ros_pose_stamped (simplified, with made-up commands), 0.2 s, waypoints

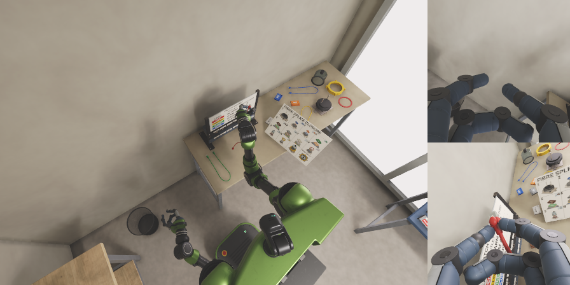R 597 -488 1421, 36 -77 -53, -89 -9 -46, 0, tips 0 -14 147, 12 8 143, -12 -22 97. L 509 242 1205, 92 10 -39, 22 -94 28, 0, tips 0 13 145, 12 -21 147, -12 21 97. Base. Camera 124 147 2552, 36 -27 -89, -67 -74 -5
right_pose: {position: {x: 0.5967, y: -0.4880, z: 1.4213}, orientation: {x: 0.576, y: -0.659, z: 0.464, w: 0.136}}
right_gripper: {position: 0.0000}
right_thumb: {thumb_x: 0.0000, thumb_y: -0.0138, thumb_z: 0.1471}
right_index: {index_x: 0.0115, index_y: 0.0083, index_z: 0.1429}
right_middle: {middle_x: -0.0115, middle_y: -0.0218, middle_z: 0.0975}
left_pose: {position: {x: 0.5095, y: 0.2416, z: 1.2048}, orientation: {x: 0.816, y: 0.170, z: 0.549, w: 0.054}}
left_gripper: {position: 0.0000}
left_thumb: {thumb_x: 0.0000, thumb_y: 0.0129, thumb_z: 0.1453}
left_index: {index_x: 0.0115, index_y: -0.0212, index_z: 0.1466}
left_middle: {middle_x: -0.0115, middle_y: 0.0215, middle_z: 0.0972}
base: {forward: 0.0000, left: 0.0000, turn_left: 0.000}

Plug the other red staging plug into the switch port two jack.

right_pose: {position: {x: 0.6068, y: -0.4668, z: 1.4217}, orientation: {x: 0.583, y: -0.653, z: 0.465, w: 0.131}}
right_gripper: {position: 0.0005}
right_thumb: {thumb_x: 0.0000, thumb_y: 0.0003, thumb_z: 0.1417}
right_index: {index_x: 0.0115, index_y: -0.0138, index_z: 0.1297}
right_middle: {middle_x: -0.0115, middle_y: -0.0220, middle_z: 0.0968}
left_pose: {position: {x: 0.5087, y: 0.2410, z: 1.2053}, orientation: {x: 0.816, y: 0.170, z: 0.550, w: 0.054}}
left_thumb: {thumb_x: 0.0000, thumb_y: 0.0126, thumb_z: 0.1453}
left_index: {index_x: 0.0115, index_y: -0.0216, index_z: 0.1473}
left_middle: {middle_x: -0.0115, middle_y: 0.0216, middle_z: 0.0970}
base: {forward: -0.0007, left: -0.0074, turn_left: -0.014}
